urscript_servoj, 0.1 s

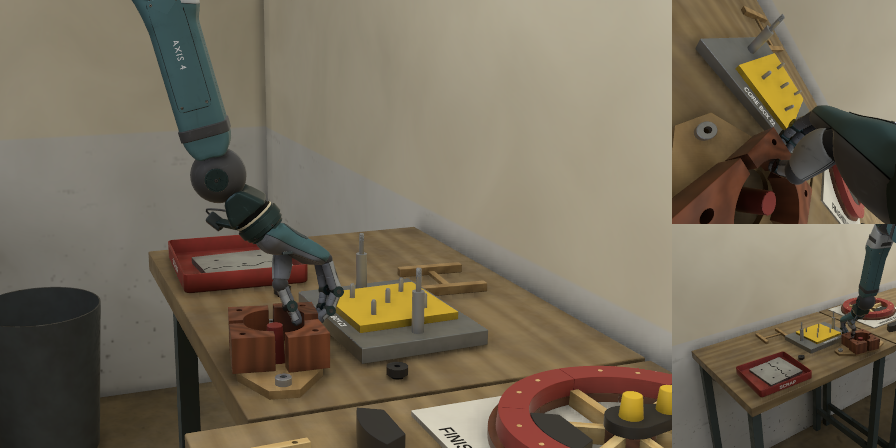R joints 35 64 102 -25 -22, 520 -327 908, -7 -23 -97, 95 -31 0, 17, tips 15 32 124, 24 65 125, 6 63 124. Torso joints 848. Base. Camera -231 -1350 1361, 60 76 -24, 79 -62 0
servoj([0.6193, 1.1128, 1.7776, -0.4344, -0.3891])
rq_move(209)
set_thumb([0.015, 0.032, 0.124])
set_index([0.024, 0.065, 0.125])
set_middle([0.006, 0.063, 0.124])
set_torso([0.848])
set_base([0.000, 0.000, 0.0000])

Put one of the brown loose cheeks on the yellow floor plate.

servoj([0.6195, 1.0315, 1.8274, -0.4033, -0.3892])
rq_move(248)
set_thumb([0.019, 0.065, 0.108])
set_index([0.020, 0.043, 0.117])
set_middle([0.005, 0.047, 0.117])
set_base([0.000, 0.000, 0.0001])
